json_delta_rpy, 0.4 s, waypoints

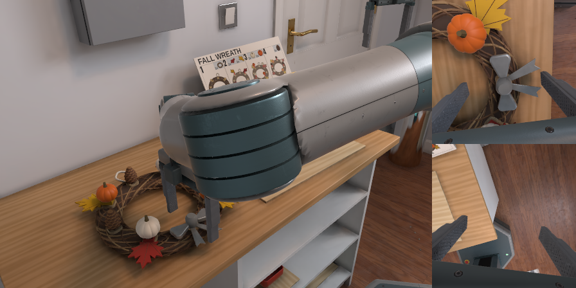R 512 -288 281, -1 0 -100, -34 -94 0, 128. L 380 572 53, 0 0 -100, -99 -16 0, 128. Base. Camera -156 850 576, 73 -48 -49, -57 -82 -5

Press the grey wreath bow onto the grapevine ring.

{"right": {"position": {"x": 0.1, "y": 0.2, "z": 0.0}, "rotation": {"roll": 0.1, "pitch": 0.0, "yaw": 0.0}}, "left": {"position": {"x": 0.3, "y": -1.3, "z": 27.5}, "rotation": {"roll": 0.0, "pitch": -0.1, "yaw": 0.0}}, "base": {"forward": 0.0, "left": -0.1, "turn_left": 0.0}}
